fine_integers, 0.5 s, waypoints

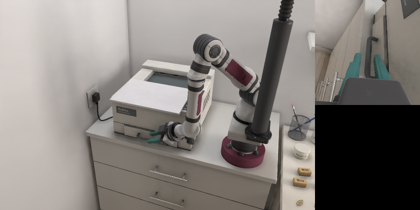R 354 116 69, 74 -32 -59, 0 -88 47, 23. Camera -5 981 779, 31 -80 -51, -93 -36 0
35444,11577,6860,24482,2741,10896,2321

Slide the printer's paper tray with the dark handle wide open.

37178,9993,3924,25708,2129,11445,2321
